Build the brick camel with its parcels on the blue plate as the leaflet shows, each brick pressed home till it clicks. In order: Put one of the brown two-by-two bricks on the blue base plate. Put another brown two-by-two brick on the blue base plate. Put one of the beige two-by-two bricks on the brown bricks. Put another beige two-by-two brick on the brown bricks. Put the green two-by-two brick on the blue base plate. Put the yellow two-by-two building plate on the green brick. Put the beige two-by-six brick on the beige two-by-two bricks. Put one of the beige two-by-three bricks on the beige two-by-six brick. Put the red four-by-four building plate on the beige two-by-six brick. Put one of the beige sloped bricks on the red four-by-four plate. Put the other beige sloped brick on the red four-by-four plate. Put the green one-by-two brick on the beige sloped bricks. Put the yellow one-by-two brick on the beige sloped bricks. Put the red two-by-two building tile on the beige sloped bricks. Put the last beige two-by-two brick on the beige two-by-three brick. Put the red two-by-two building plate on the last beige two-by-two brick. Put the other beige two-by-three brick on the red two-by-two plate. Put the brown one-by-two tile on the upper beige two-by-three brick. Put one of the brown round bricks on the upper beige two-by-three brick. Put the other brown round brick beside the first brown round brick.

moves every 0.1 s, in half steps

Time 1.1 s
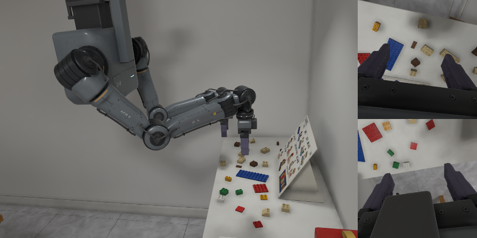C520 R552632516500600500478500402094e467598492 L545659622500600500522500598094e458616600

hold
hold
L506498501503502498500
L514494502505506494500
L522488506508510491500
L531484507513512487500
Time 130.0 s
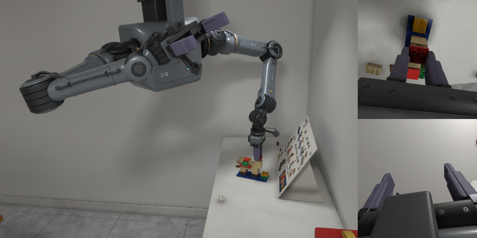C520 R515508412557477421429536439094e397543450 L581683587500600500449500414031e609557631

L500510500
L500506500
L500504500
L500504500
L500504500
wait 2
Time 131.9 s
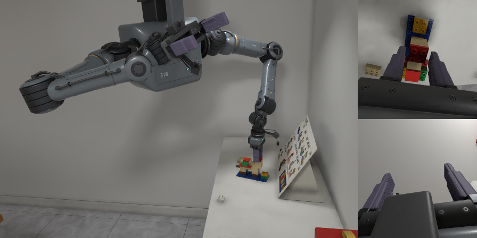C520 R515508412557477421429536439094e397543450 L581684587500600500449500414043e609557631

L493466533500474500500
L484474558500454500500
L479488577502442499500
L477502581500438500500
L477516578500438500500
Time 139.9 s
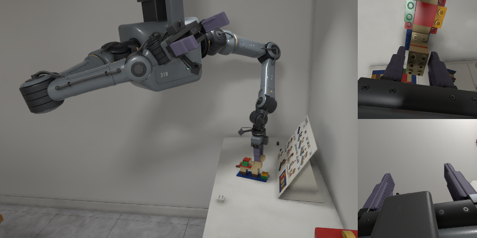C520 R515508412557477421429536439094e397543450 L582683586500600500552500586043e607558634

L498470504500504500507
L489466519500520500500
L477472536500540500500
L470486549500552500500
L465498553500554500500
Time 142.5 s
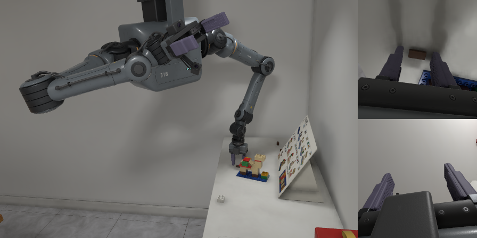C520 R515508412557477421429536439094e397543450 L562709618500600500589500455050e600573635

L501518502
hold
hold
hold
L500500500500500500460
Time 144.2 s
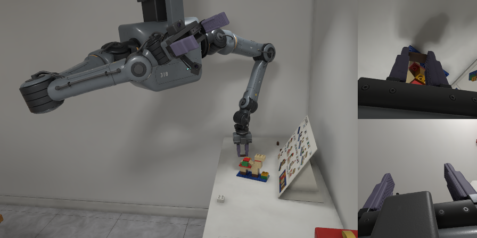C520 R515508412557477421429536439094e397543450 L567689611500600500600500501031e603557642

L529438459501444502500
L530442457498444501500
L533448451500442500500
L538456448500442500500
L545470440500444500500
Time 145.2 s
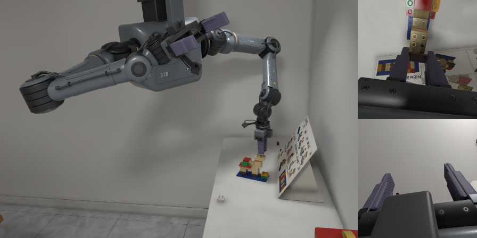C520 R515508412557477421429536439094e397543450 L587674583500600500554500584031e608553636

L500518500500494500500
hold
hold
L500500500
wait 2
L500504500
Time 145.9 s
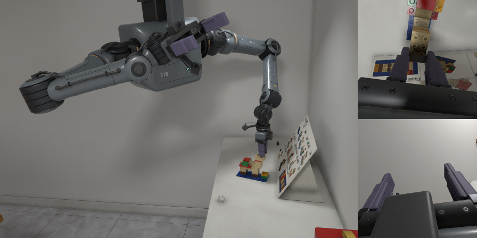C520 R515508412557477421429536439094e397543450 L587676583500600500552500585031e608554635

L500510500
L498510501
L498506501
L500504500
L502504499
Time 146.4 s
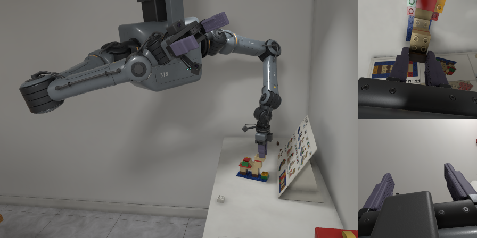C520 R515508412557477421429536439094e397543450 L587678583500600500552500585031e608556634

hold
L500502500
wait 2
L500504500
L498506501
L498508501
L497508502
hold
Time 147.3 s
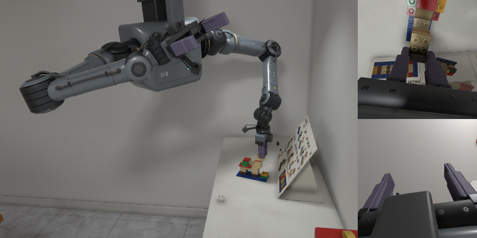C520 R515508412557477421429536439094e397543450 L587679583500600499552500585031e608556634

hold
L498502501501502502510
L500500500501502502512
L500500500500500500500
hold
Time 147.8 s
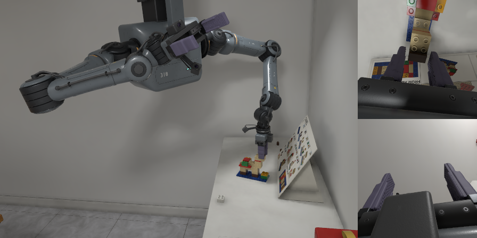C520 R515508412557477421429536439094e397543450 L587679583500600500552500585043e608556634

hold
L500498500
L502482503
L507470512500502500491
L522478544501514502500
L535496574502528503500
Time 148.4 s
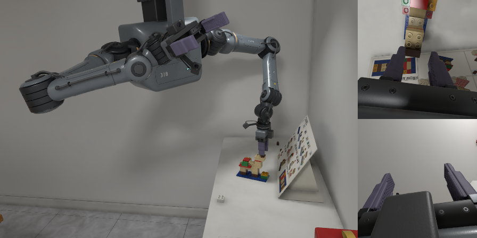C520 R515508412557477421429536439094e397543450 L589674588499600500556500583043e607551638

L544512590504534505500
L545520594504534505500
L547524593505534504500
L545526594505536504500
L546526596504536502500
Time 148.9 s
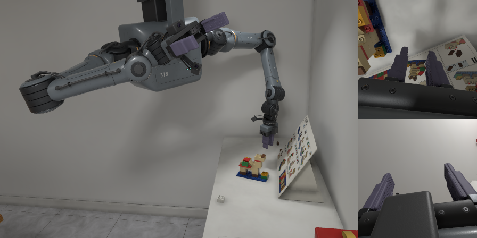C520 R515508412557477421429536439094e397543450 L602680613496600505580500560034e604544646

L546526596504536502500
L546526596505536504500
L546526596505536504500
L546526596506536501500
L547524593506536501500
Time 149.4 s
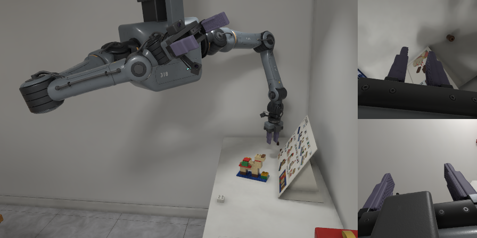C520 R515508412557477421429536439094e397543450 L615687640496599511596500529034e603545647

L547526593506536501500
L548526594507536499500
L545526594507534499500
L547526593504534499500e499542483
L546528588504534499500
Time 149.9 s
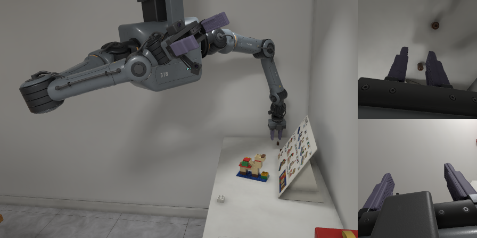C520 R515508412557477421429536439094e397543450 L628695666500599517600501495034e603555644

L543532575506530498500
L524534550504520499500
L508532524502512499500
L503520508
L501508502
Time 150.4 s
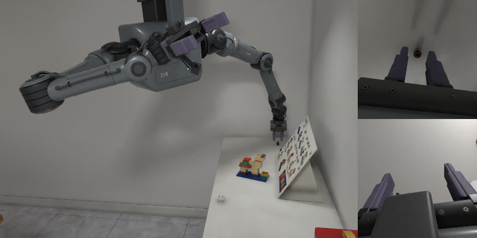C520 R515508412557477421429536439094e397543450 L634702677504598519597501478034e599569640

L500500500502500499500
L500500500
L500500500
hold
hold
hold
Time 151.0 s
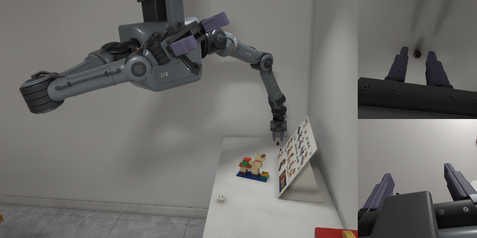C520 R515508412557477421429536439094e397543450 L634702678504598519597500478034e599569640

L500512500
L502526499500500500491
L499532498
L500526500
L501514502
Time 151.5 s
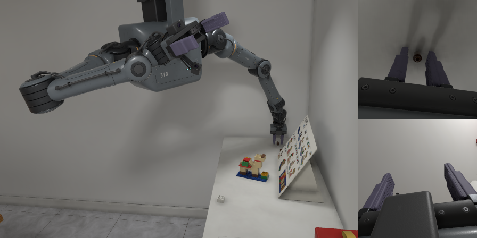C520 R515508412557477421429536439094e397543450 L635708677504598519597500478027e596577637

hold
hold
L500500500500500500475
hold
hold
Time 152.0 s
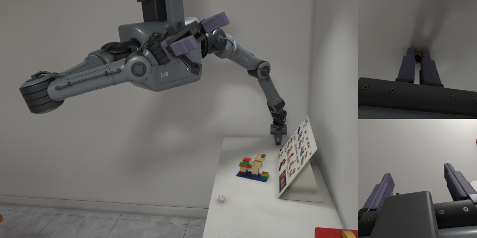C520 R515508412557477421429536439094e397543450 L635709677504598519597500478015e595578637

hold
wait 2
L499484498
L498464494
L488452474500504500500
L469450448500506500500
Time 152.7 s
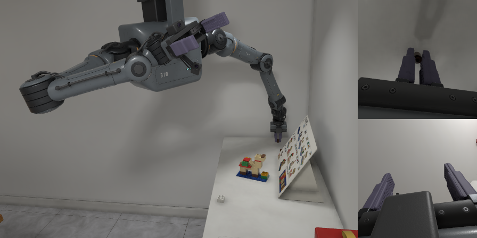C520 R515508412557477421429536439094e397543450 L634702675505598520597500476014e600567640

L456454428498508501500
L452462418500508503500
L449468415500508503500
L448472414498508501500
L449474415500508500500
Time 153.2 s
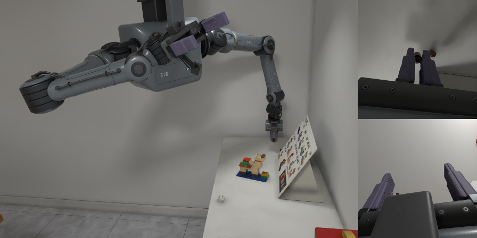C520 R515508412557477421429536439094e397543450 L620691653506598519595500469014e603549645

L449474415500508500500
L450472412500508500500
L449472415500508500500
L451472417498508501500
L449472415500508503500
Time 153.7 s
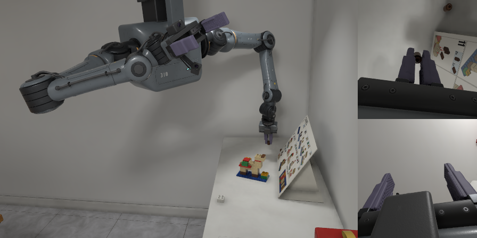C520 R515508412557477421429536439094e397543450 L606683630508598518592500461014e604545646

L449472415501508502500
L450472412500510500500
L449472415500508500500e514520472
L451472417500508500500e518524461
L451472414500508500500
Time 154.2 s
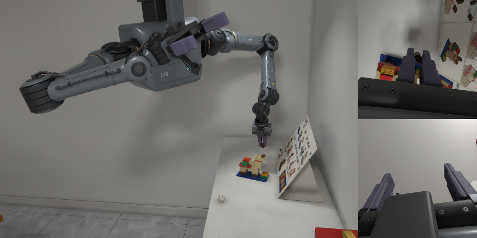C520 R515508412557477421429536439094e397543450 L592675606509598518589500454014e607549640

L451474417500508500500
L451480421500508500500
L458488429501508502500
L472504451
L487520480500502500500
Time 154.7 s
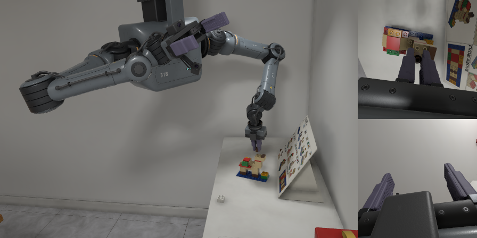C520 R515508412556477421429536439094e397543450 L580671587510598517585500448014e610560624

L496516495
L500506500
hold
hold
hold
L498504501
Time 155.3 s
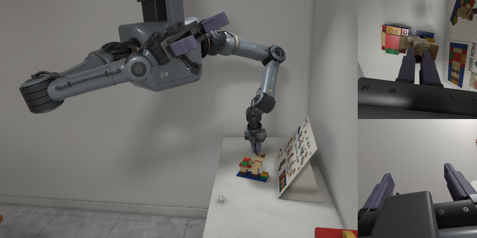C520 R515508412557477421429536439094e397543450 L580673586510598517585500448014e610562623

L500508500
L500508500
L501508502
L501508502
L500508500
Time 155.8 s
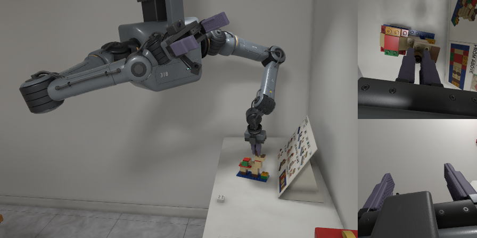C520 R515508412557477421429536439094e397543450 L580676586510598517585500448014e610563623

L499508498
L499510498
L499512498
hold
hold
L500502500
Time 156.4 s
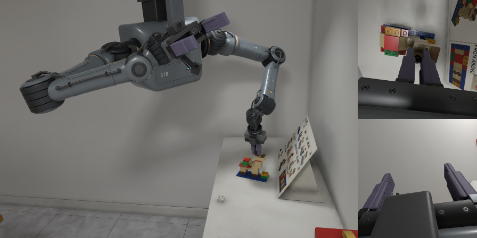C520 R515509412557477421429536439094e397543450 L580676586510598517585500448014e609563623

L500496500
L499494498
hold
L499504498
L500510500
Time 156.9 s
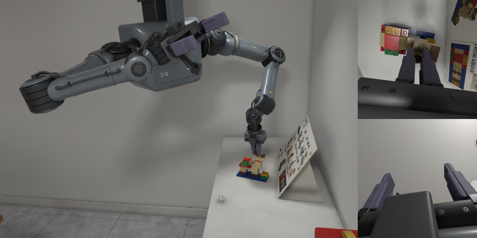C520 R515508412557477421429536439094e397543450 L580676586510598517585500448014e610563623

L500510500
L500508500
hold
hold
L500502500500500500510
L500500500500500500513
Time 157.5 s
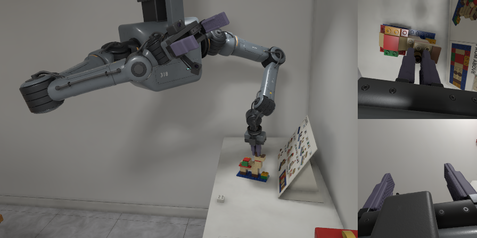C520 R515508412557477421429536439094e397543450 L580677586510598517585500448014e609563623

hold
hold
hold
L501498502
L501484504
L504472512500498500507
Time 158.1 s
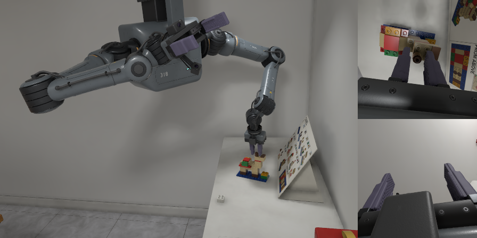C520 R515508412557477421429536439094e397543450 L580675587510598517585500448027e609562623

L515480542498496501500
L524498573497492502500
L528516592494490502500
L531526595492490503500
L532530594492490503500
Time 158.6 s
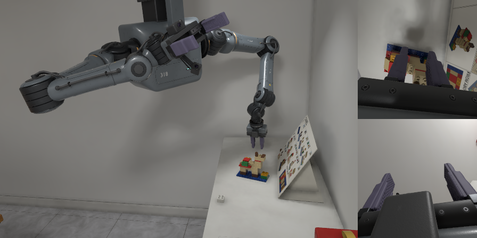C520 R515508412557477421429536439094e397543450 L586676606507599514589500454034e606550640

L536532591494490502500
L542532586494490502500
L549532583494490502500
L560532577494488502500
L566532572494488502500
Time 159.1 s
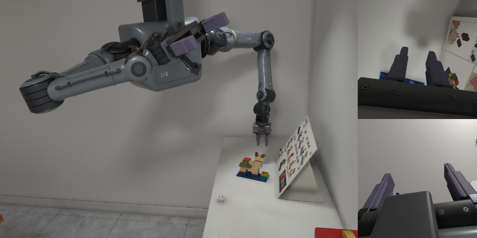C520 R515508412557477421429536439094e397543450 L599685629503600509593500463034e603544647

L573532565494490502500
L578532558494490502500
L581532551494490502500
L582532550493490501500
L578536548493490501500e505550474
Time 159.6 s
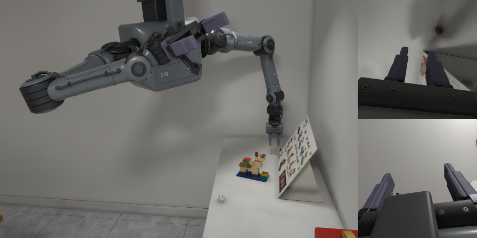C520 R515508412557477421429536439094e397543450 L621694645501600503596500473034e603551645

L568538546496490501500e503556468
L547536524497494500500
L520532512
L505520506500498500500
hold
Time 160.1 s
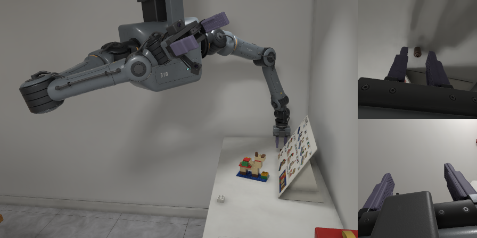C520 R515508412557477421429536439094e397543450 L631703652499600500597501478034e603563639

L503500500
hold
hold
hold
hold
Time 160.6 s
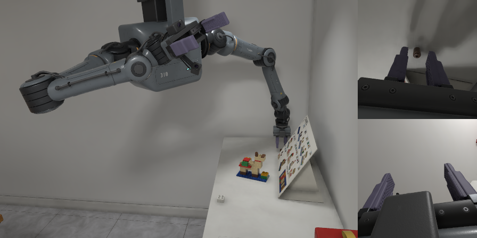C520 R515508412557477421429536439094e397543450 L632703652500600500598500478034e603563638

L501512502
L501526502499500498491
L497530500
L498526501
L501516502
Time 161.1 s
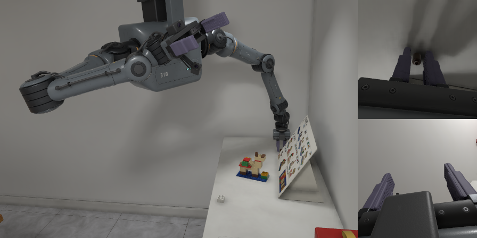C520 R515508412557477421429536439094e397543450 L632709652500600500598500478025e601570636

hold
hold
L500498500500500500475
hold
L500500500
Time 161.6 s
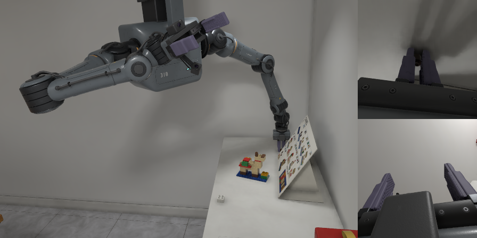C520 R515508412557477421429536439094e397543450 L632709652500600500598500478014e600571636

hold
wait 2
L499484498
L496464495
L487448480500504500500
L468442459500508500500
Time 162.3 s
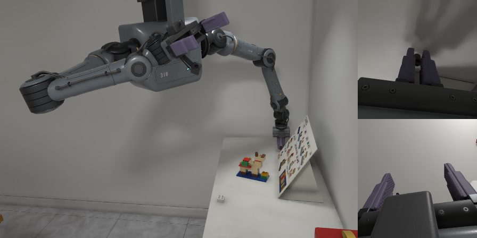C520 R515508412557477421429536439094e397543450 L630702650501600500597499477014e603562639

L453446440500510500500
L446452431500510500500
L442456429498512501500
L442458429500512503500
L444458427501510502500
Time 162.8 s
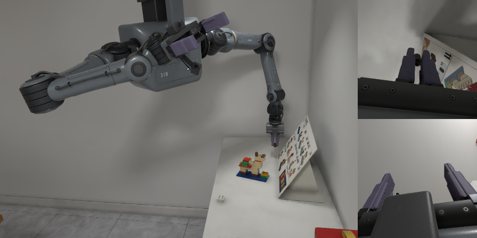C520 R515508412557477421429536439094e397543450 L615689632501600500594499467014e604546646

L442458426500510500500
L442458426498510501500
L442460429498510501500
L444460427500510500500
L442460426500510500500
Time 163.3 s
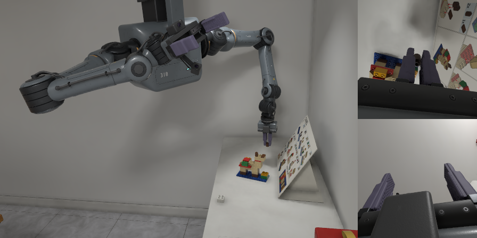C520 R515508412557477421429536439094e397543450 L599677612501600500591499458014e603541648

L442460426500512500500
L442460429500512500500
L446466433501510502500
L452478438500508503500
L469498461
